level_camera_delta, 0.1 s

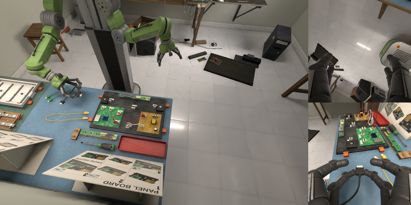R -467 728 551, 74 63 -24, -29 -1 -96, 44, tips 18 -30 130, 18 30 131, -18 17 145, -18 -17 145. L 108 650 777, 23 96 14, -95 25 -20, 126, tips 18 74 147, 18 -74 147, -18 -74 147, -18 74 147. Base. Camera 825, 1 83 55, 100 -1 0

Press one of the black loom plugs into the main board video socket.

R486474517504482512499i500499499m500482493r500518493 L500500500500500500500 B500500500
